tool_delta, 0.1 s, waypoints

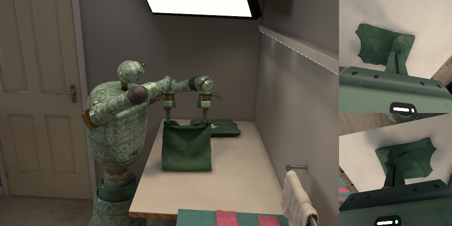R -13 637 1695, 0 100 -9, 3 9 100, 5. L 192 637 1686, 0 100 -8, -4 -8 -100, 6. Base. Camera 1708, 0 33 94, 100 1 0

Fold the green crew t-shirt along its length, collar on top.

R507481501500500504502 L492526502500501504501 B499506517
